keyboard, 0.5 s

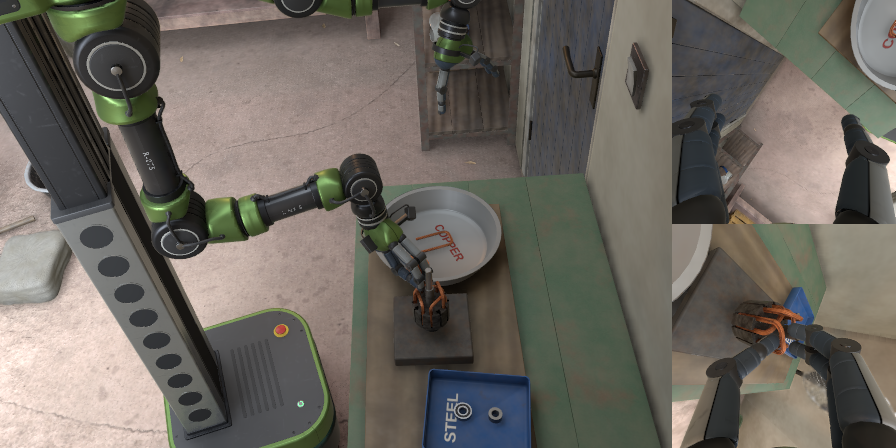R 14 1070 838, 54 61 -58, 42 -79 -45, 9, tips 0 -14 145, 12 13 146, -12 12 147. L 166 977 1306, 27 96 1, -84 24 -49, 126, tips 0 75 145, 12 -74 147, -12 -74 147. Base. Camera 1232, -10 72 68, 99 14 0

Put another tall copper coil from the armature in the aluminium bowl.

R> d1 f1 s2 x7 thumb 0 3 0 index 0 -5 0 middle 0 -5 0
